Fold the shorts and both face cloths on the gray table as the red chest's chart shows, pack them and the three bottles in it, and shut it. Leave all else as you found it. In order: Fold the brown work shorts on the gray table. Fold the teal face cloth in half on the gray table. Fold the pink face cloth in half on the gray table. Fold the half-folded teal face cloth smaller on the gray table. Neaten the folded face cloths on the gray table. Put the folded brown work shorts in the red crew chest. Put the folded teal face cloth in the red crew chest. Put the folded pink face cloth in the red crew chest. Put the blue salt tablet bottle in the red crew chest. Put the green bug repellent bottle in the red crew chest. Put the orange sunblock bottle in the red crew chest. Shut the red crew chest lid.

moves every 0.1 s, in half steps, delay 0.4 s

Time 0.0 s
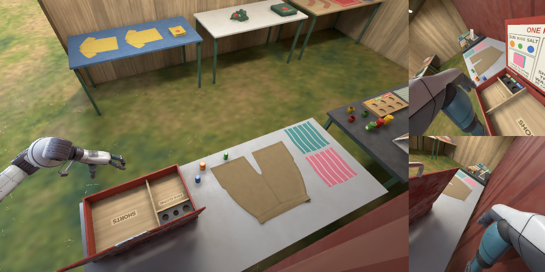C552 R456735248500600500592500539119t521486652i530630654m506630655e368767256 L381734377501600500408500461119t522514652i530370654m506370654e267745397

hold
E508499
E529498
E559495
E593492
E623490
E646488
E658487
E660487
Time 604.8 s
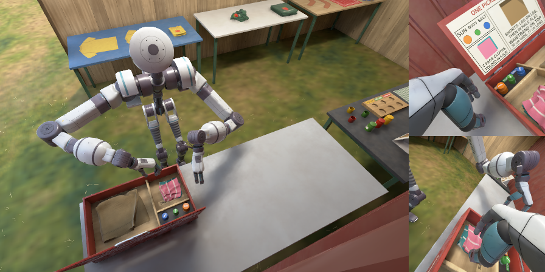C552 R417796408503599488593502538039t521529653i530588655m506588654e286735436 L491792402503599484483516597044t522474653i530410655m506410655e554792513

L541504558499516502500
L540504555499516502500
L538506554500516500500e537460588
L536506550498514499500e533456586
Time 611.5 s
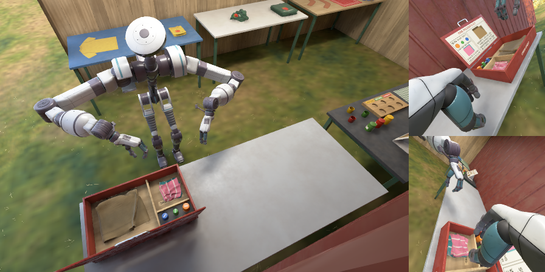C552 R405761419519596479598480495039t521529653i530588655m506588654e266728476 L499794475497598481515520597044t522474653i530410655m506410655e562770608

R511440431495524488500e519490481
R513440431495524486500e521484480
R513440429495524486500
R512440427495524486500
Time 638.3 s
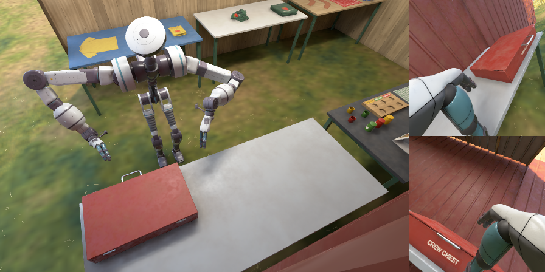C552 R341799437553554435534416458119t522486652i530630654m505630655e245702515 L499794475497598481515520597119t521514652i530370653m506370655e562770608

hold
hold
hold
hold
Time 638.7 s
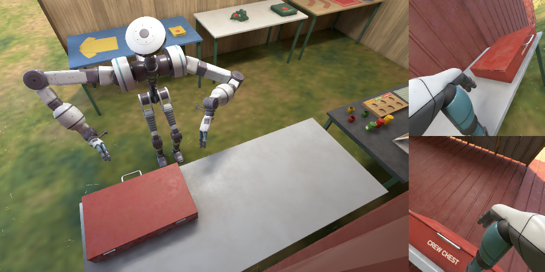C552 R341799437553554435534416458119t522486652i530630654m505630655e245702515 L499794475497598481515520597119t521514652i530370653m506370655e562770608

hold
hold
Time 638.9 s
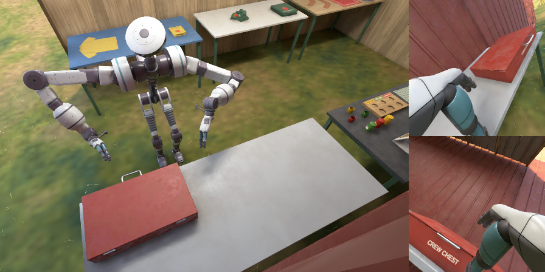C552 R341799437553554435534416458119t522486652i530630654m505630655e245702515 L499794475497598481515520597119t521514652i530370653m506370655e562770608

hold
hold
hold
hold
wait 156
done
